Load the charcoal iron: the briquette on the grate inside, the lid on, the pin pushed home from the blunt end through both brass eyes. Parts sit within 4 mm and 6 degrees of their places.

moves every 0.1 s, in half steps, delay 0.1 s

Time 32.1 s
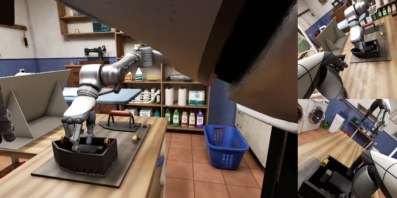C514 R451563364498599490481490402032t513516634i516580635m507548567r489546560e496498471 L447529301500600500543500410104t509510633i525388635m506387635r489387631e538502263

R504422509t501506500i501496500m500499512
R506414513t501515499i501489498m500500507r500499507
R510428527t502518498i502483497m500500497r500501498
R512450549501500498500t500499500i500503500m500500502r500500501
R516470575504502498500t499495501m500500502
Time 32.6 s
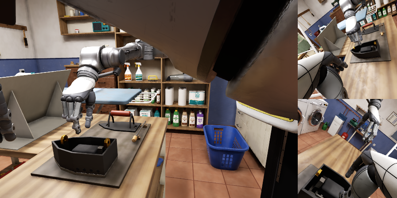C514 R452546368498599489480489403014t515529633i518569633m507547576r489544568e499489477 L447529301500600500543500410104t509510633i525388635m506387635r489387631e538502263

R524486596e533484569
R526492609503500499500m500500502e543486579
R527496614504500498500e550488581
R527498614505500499500m500500501
R527498614505500499500
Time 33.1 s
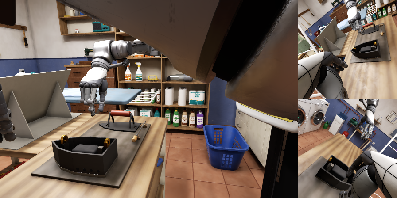C514 R458543394499600492479492403026t514521634i517580635m507547580r489543571e511484498 L447529301500600500543500410104t509510633i525388635m506387635r489387631e538502263

R526498613505500499500
R527498614
R527498614505502496500
R526500616507502497500e564484552
R524508600
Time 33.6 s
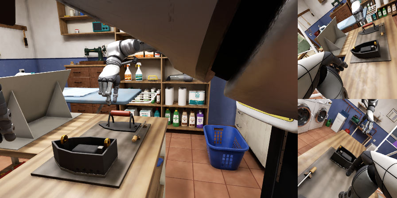C514 R464542423499600495478495403027t514521634i517580635m507547580r489543571e529482516 L447529301500600500543500410104t509510633i525388635m506387635r489387631e538502263

R518520576505500499500
R512532547507500497500
R505540519
R502532504
R503516499502500501500
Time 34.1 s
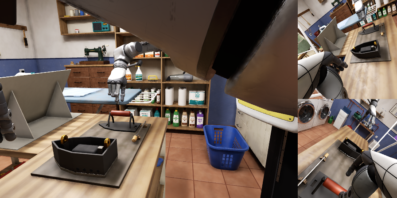C514 R467549437500600499478499402027t514521634i517580635m507547580r489543571e534483520 L447529301500600500543500410104t509510633i525388635m506387635r489387631e538502263

hold
hold
hold
R499522497t501503500i500498500
R498544496501502498500t500504499
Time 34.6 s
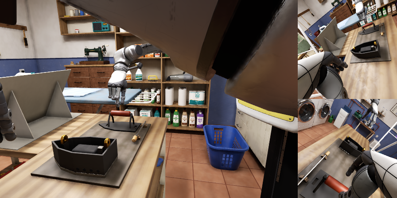C514 R467551437500600500478500402027t514521634i517580635m507547580r489543571e534483520 L447529301500600500543500410104t509510633i525388635m506387635r489387631e538502263

R499550497t501512498i501490499m500500498r500500498
R500538500t500501500i499499500m499500500r500500501
R503524499t500503500i500497500r500500501
R503512499t500509498i500491498m500500498r500501498
R501506498t500500501i500499501m500500501r500500501
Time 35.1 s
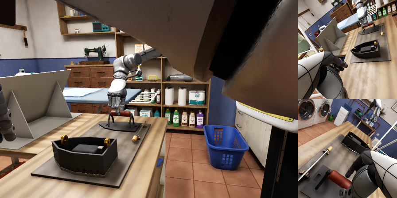C514 R467561437501600500477500403017t515528633i517575635m506547580r489543571e532487519 L447529301500600500543500410104t509510633i525388635m506387635r489387631e538502263

Rt500501501i499499501m500500501r500500501
Rt500503500i500498500m500500501r500500501
Rt501518495i502482495m500500497r500500497
Rt503528490i504473490
Rt503528490i504474490m500500496r500500497
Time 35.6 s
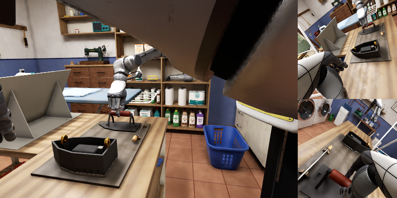C514 R467562437501600500477500403010t516532634i517569635m507547578r489544570e532488519 L447529301500600500543500410104t509510633i525388635m506387635r489387631e538502263

Rt503528490m500500497r500500497
Rt503528490m500500497r500500497
Rt503528490m500500497r500500497
Rt503528490m500500497r500501497
R504498498t503527490m500500497r500501497
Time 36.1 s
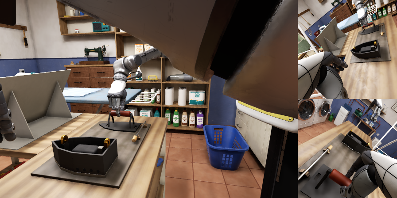C514 R467562437501600500477500403009t516533634i516568634m507547573r489544565e532488519 L447529301500600500543500410104t509510633i525388635m506387635r489387631e538502263

Rt503527490m500500497r500501497
R503494499t502528490m500501497
R503480499t502528490r500501498
R504462498t502527490i505474490m500501498e503484499
R504434498t502527489m500501499r500502499e504474498
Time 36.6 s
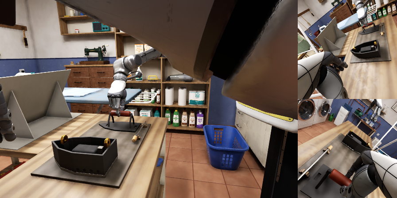C514 R467560437501600500477500403009t516533634i516569635m507548569r489545561e533486520 L447530301500600500543500410104t509510633i525388635m506387635r489387631e538502263

R504410498t502527489e505466496
R502400497t502527490
R500402493t502526490
R497416482t503526490
R496432467t503526490i499473489
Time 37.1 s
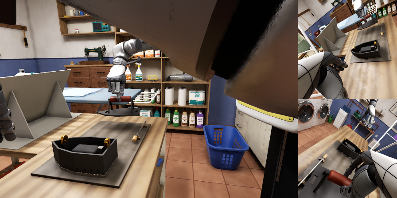C514 R467540436500600500477500403009t516533634i522569635m507549568r489547560e535479519 L447529301500600500543500410104t509510633i525388635m506387635r489387631e538502263

R493454445t503527490
R487468427t504527490
R486484415500498500500t504526490i505473489e439502450
R484490409t504526490e438502444
R486494406t504526490e438504440
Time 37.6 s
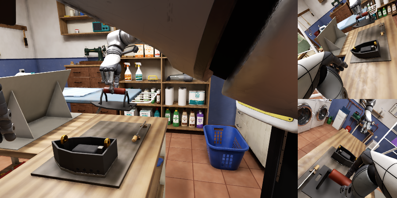C514 R463532420501600500478501403009t516533634i516569635m507549568r489547560e523478509 L447529301500600500543500410104t509510633i525388635m506387635r489387631e538502263

R486494406499498502500t504526490e438506435
R485494407t503526490e442506433
R485492407t503526490e444506429
R485494407t503526490e448506427
R485494407t503526490e452504425
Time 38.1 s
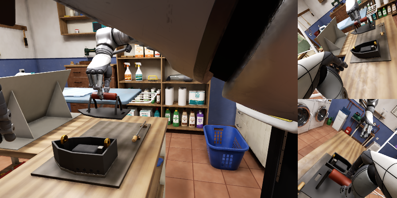C514 R459532396501600501479501402010t516533634i516569635m507549568r489547560e509479493 L447529301500600500543500410104t509510633i525388635m506387635r489387631e538502263

R485494407499498502500t503526490e453506418
R485492407t503526490e458506419
R486494417t503526490e464506423
R489496426t503526490e471510431
R489500440t503526490e476512439
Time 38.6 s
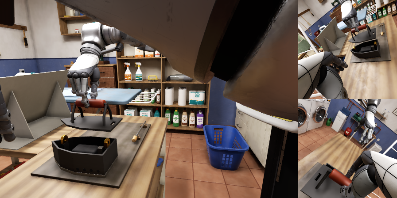C514 R454533372501600501480501402010t516533634i516569635m507549568r489547560e499480474 L447530301500600500543500410104t509510633i525388635m506387635r489387631e538502263

R493504454t503526490e481508449
R497506475t503526490
R501504491t503526490
R503502502t503526490
R502500504t503526490
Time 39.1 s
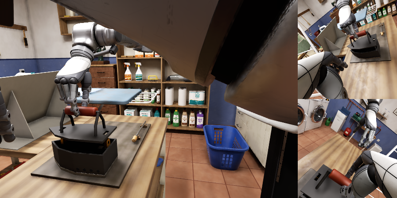C514 R452535365501600500480501402010t516533634i517569635m507549568r489547560e497481468 L447530301500600500543500410104t509510633i525388635m506387635r489387631e538502263

R502498504499500502500t503526490
Rt503526490
Rt503526490
Rt503526490
Rt503526490
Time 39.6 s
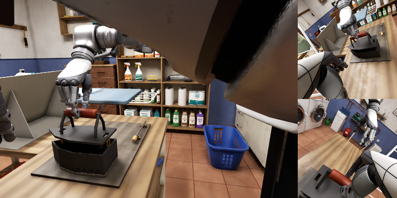C514 R452536365500600500480500402010t516533634i517569635m507549568r489547560e497482468 L447530301500600500543500410104t509510633i525388635m506387635r489387631e538502263

Rt503526490
Rt503526490
R504492500t503526490
Rt502526490
Rt502526490
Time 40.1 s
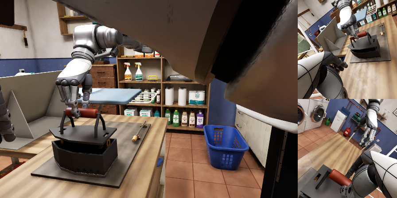C514 R452536365500600500480500402010t516533634i517569635m507549568r489547560e497482468 L447530301500600500543500410104t509510633i525388635m506387635r489387631e538502263

Rt502526490
Rt502526490
R503494502t502526490
R502498504t502526490
R501500505498500499500t502526490
R501502505497500498500t502526490
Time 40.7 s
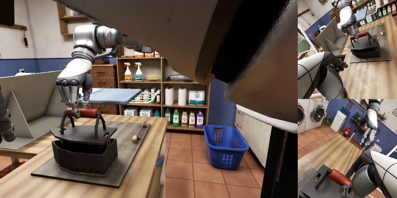C514 R452537365500600500480500402010t516533634i517569635m507549568r489547560e497482469 L447529301500600500543500410104t509510633i525388635m506387635r489387631e538502263

R502502504t502526490
R503502502t502526490
R503502502t502526490
R504502500t502526490
R503506502t502526490
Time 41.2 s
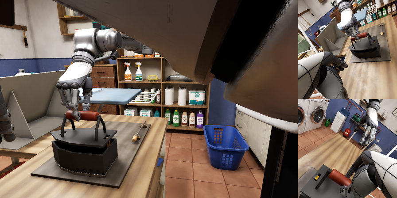C514 R452539366501600499480499402010t516533634i517569635m507549568r489547560e497484469 L447529301500600500543500410104t509510633i525388635m506387635r489387631e538502263

R503508502t502526490
R503512502t502526490
R504512500t502526490
R504510500t502526490
R502506501t502526490
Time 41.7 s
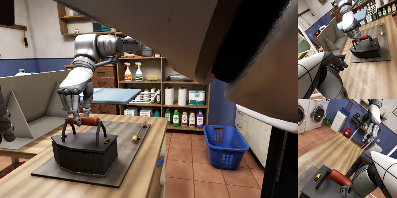C514 R453543366501600499480499402010t516533634i517569635m507549568r489547560e497486469 L447530301500600500543500410104t509510633i525388635m506387635r489387631e538502263

R502502501t502526490
R503498502t502526490
Rt502526490
Rt502526490
Rt502526490
R503500502t500513496i502486495
Rt500499500i500499500
R503498502i500501500
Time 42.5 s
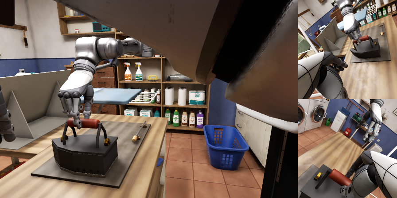C514 R453544366501600498480499402010t516533634i517570635m507549568r489547560e496487469 L447529301500600500543500410104t509510633i525388635m506387635r489387631e538502263

hold
Rt500499500i500500499
Ri500501500
R502498501t499495500i500504500m500500501
Rt499493500i500508500m500499506r500498505
Ri500506500m500498508
Ri500502500m500498508r500499506
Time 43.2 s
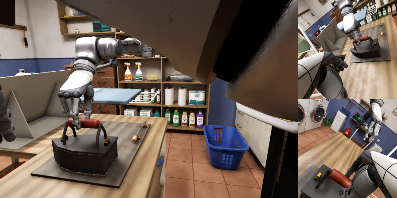C514 R453544366501600499480499402021t515526634i516578635m507548571r489546563e496487469 L447529301500600500543500410104t509510633i525388635m506387635r489387631e538502263

R502480501m500500506r500499506
R503450502e501474491
R507430504500496500500r500499504
R511428509500488500500m500500502r500499502
R522444522500476496500t500502500i500498500
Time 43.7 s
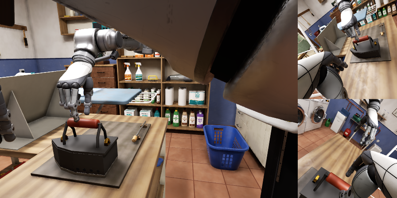C514 R453535366501600499482499402023t514524634i516578635m507547579r489544571e497481470 L447529301500600500543500410104t509510633i525388635m506387635r489387631e538502263

R534464537500462493500t500505499i500496499m500500501
R547486549500446493500t500500501i500499500
R557500560502434492500t500501500i500499500
R563508566503426490500t500507499i500493499m500500498r500500498e496524502
R567512568504424489500t500501500i500501500m499500500r499500500
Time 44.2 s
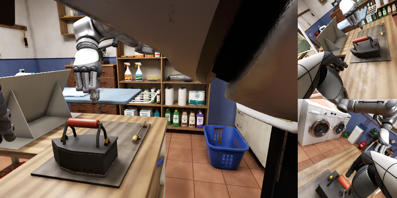C514 R464529377506600501524499403019t515526634i517576635m507547580r489543571e498485474 L447529301500600500543500410104t509510633i525388635m506387635r489387631e538502263

R568512566507422488500t500498500i500501500m500500501r500500501
R568512566509422489500r500500501
R565516560510426492500e494516487
R559524554509434493500e492516486
R549536543509442493500e491522483
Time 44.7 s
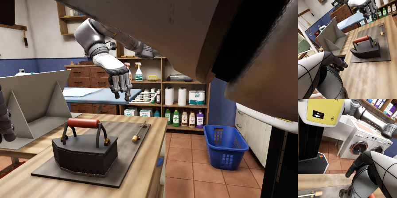C514 R480533394508599511579500438019t515526634i517576635m507547581r489543571e498489475 L447529301500600500543500410104t509510633i525388635m506387635r489387631e538502263

R536552533508450495500e489532479
R524566522507460497500e491538480
R513580513507470497500e488548474
R507584504505478499500e488550474
R504586500504480500500e490550473 Le496500507
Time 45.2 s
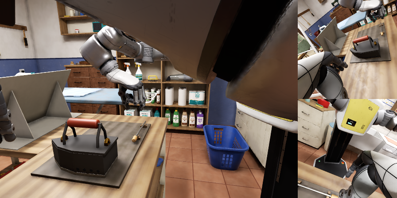C514 R487548400506598518596499471019t515526634i517576635m507547581r489543571e496499471 L447529301500600500543500410104t509510633i525388635m506387635r489387631e538502263

R503574499502484501500e494546478
R503556502e496532484
R503534502500496500500e497520489
R502514501e498510492
Re500508496
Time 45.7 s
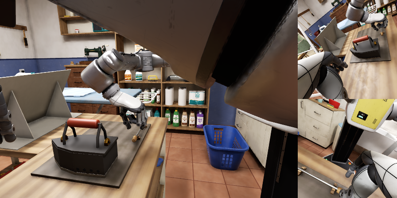C514 R487564400505598520598499480019t515526634i517576635m507547581r489543571e495506468 L447530301500600500543500410104t509510633i525388635m506387635r489387631e538503263

hold
hold
hold
hold
hold
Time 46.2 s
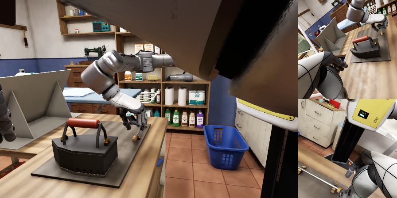C514 R487564400505598520598499480019t515526634i517576635m507547581r489543571e496506468 L447529301500600500543500410104t509510633i525388635m506387635r489387631e538502263

R502498501
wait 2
R497520501t500502501i499499501
R496540500501502503500t500504501i499497501
R497548501i500496500
R502538501t501507499i501493499m500500499r500500499
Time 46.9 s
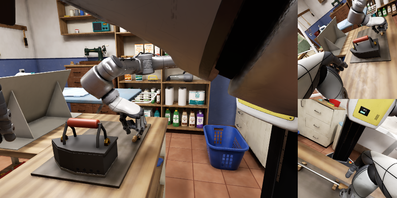C514 R486570400504598521598500479015t515529635i516573636m507547581r489543571e496510468 L447529301500600500543500410104t509510633i525388635m506387635r489387631e538502263

R502524501t500501500i500498500r501500500
R502512501t500502500i499499500r500500501
Rt501503500i500497500r500500501
R502502501t501505500i500495500m500500501
R502500501t501505500i501495500
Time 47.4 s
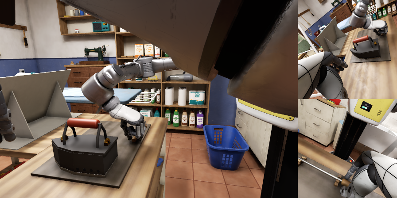C514 R486574400504598521598501479007t516534634i517568635m507547580r489543572e496512467 L447529301500600500543500410104t509510633i525388635m506387635r489387631e538502263

Rt501504500i501495500
Rt501505500
Rt501506498i501494498m500500499r500500499
Rt501517494i502483494m500500497r500500497
Rt503527488i505473488m500500496
Rt503528488i505472487r500500497
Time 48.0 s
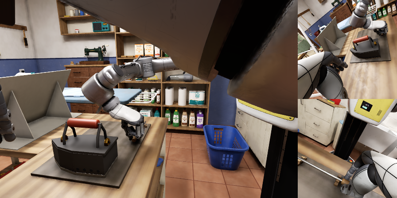C514 R486574400504598520598501479002t516538634i517565635m507547579r489544570e496513467 L447529301500600500543500410104t509510633i525388635m506387635r489387631e538502263

Rt503528488i506471487m500500497r500500497
Rt503528488m500500497r500500497
Rt503528488m500500497r500500497
R502496501t503528488m500500497r500500497
R501484498t503528488m500500497r500501497
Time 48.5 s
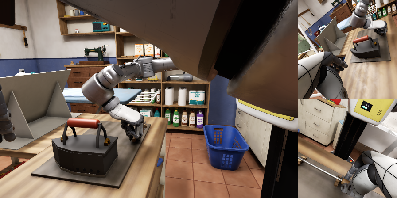C514 R486574400504598520598501479001t517538634i517564635m507547574r489544565e496512467 L447529301500600500543500410104t509510633i525388635m506387635r489387631e538502263

R501468494t503528488m500500497r500501497
R499450486t503528488m500500497
R500438481500498500500t503528488m500500497r500501498
R504436474501492498500t503528488m500501498
R514442469501484498500t503528488m500501498r500501499e488456458
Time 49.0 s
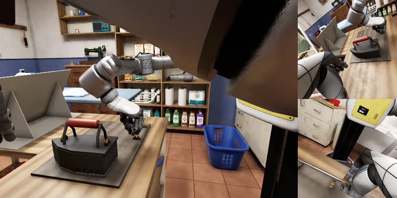C514 R485564397503598520598501480001t517538634i517564635m507547569r489545561e494507464 L447529301500600500543500410104t509510633i525388635m506387635r489387631e538502263

R530458462501470498500t503528488r499501499e486448445
R544472454502456501500t503528488e488448430 Le493504508
R556484449502446501500t503528488e491444418
R560488447503442499500t503528488e495440406
R561490448503440499500t503528488e501438401
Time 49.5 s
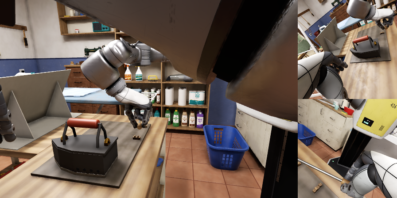C514 R494556385496598522599501515002t517538634i517564635m507548568r488546560e492492447 L447529301500600500543500410104t509510633i525388635m506387635r489387631e538502263

R561492448500438500500t503528488e507444402
R563490449500438500500t503528488e512452405
R562490451502440501500t503528488e519454402
R562492451502440501500t503528488e525454403
R562492451502440501500t503528488e534448399
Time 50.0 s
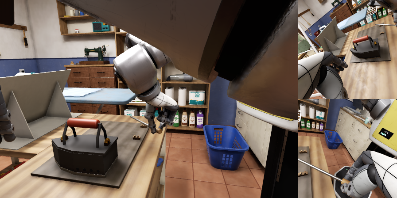C514 R509554372485597518577500564002t517538634i517564635m507548568r488546560e496478422 L447529301500600500543500410104t509510633i525388635m506387635r489387631e538502263

R563492449500438500500t503528488e539456404
R561492448500438500500t503528488e547454405
R551496449500442500500t502528488e544472414
R539500454501450503500t502528488e535492430
R516510461499464502500t502528488e519514453
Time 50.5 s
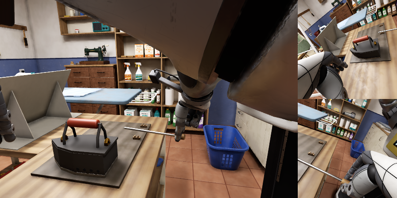C514 R523553358477597509533499594002t517538634i517564635m507548568r488546560e507468399 L447529301500600500543500410104t509510633i525388635m506387635r489387631e538502263

R498518468499478502500t502528488e511518469
R490516478498490499500t502528488
R492510486t502528488
Rt502528488
R500500500499500502500t502528488
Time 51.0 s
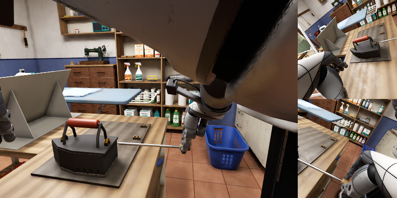C514 R522557350476597506520499598002t517538634i517564635m507548568r488546560e508472394 L447530301500600500543500410104t509510633i525388635m506387635r489387631e538502263

Rt502528488
Rt502528488
Rt502528488
R502498504t502528488
R497498505499500502500t502528488
R490498506501500503500t502528488e505496503
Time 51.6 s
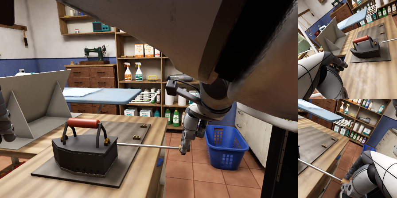C514 R522557351476597505520500598002t517538634i517564635m507548568r488546560e508471395 L447529301500600500543500410104t509510633i525388635m506387635r489387631e538502263

R484498507501500503500t502528488e509488501
R481498508t502528488e509484501
R483496506t502528488e501486505
R487500506498500499500t502528488e497500505
R488500504t502528488
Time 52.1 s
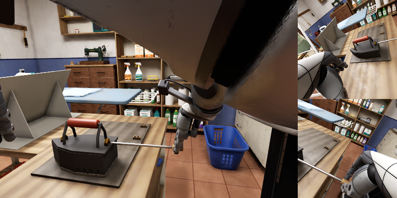C514 R518557352475597505520500598002t517538634i517564635m507548568r488546560e509468396 L447529301500600500543500410104t509510633i525388635m506387635r489387631e537503263

R485500505t502528488
R488498504500500500500t502528488
R495498504t502528488
Rt502528488
Rt502528488
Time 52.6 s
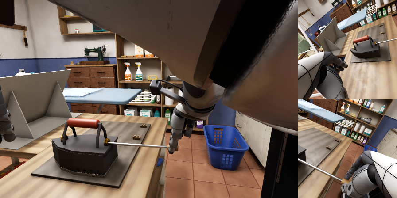C514 R515557352475597505520500598002t517538634i517564635m507548568r488546560e508469397 L447529301500600500543500410104t509510633i525388635m506387635r489387631e537503263

Rt502528488
Rt502528488
Rt502528488
R502500504t502528488
Rt502528488
Rt502528488
Rt502528488
Rt502528488
R501498503t502528488
R488496504500502500500t502528488
R475496506t502528488
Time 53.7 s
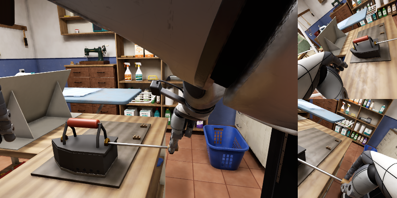C514 R514557352475597505520500598002t517538634i517564635m507548568r488546560e508469398 L447529301500600500543500410104t509510633i525388635m506387635r489387631e537503263

R459496510t502528488
R446498512500500500500t502528488e486508520
R440498515t502528488e486508520
R442498515t502528488e488510516
R442498515t502528488e489510519
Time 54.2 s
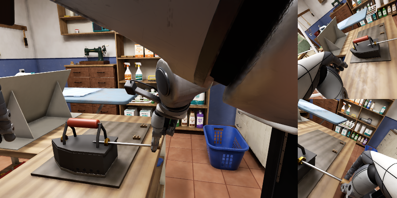C514 R501557355476597506521499598002t517538634i517564635m507548568r488546560e505470403 L447530301500600500543500410104t509510633i525388635m506387635r489387631e538503263

R441496514t502528488e490510517
R440498515t502528488e488514516
R442498515500500500500t502528488e490514513
R458498512t502528488
R475498506t502528488
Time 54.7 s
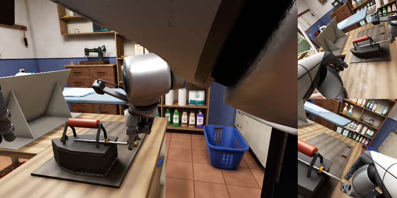C514 R486557358477597506521499598002t517538634i517564635m507548568r488546560e502472407 L447530301500600500543500410104t509510633i525388635m506387635r489387631e538503263

R491498504t502528488
Rt502528488
Rt502528488
Rt502528488
R501496503t502528488
R495498504t501528488
R490498506t501528488
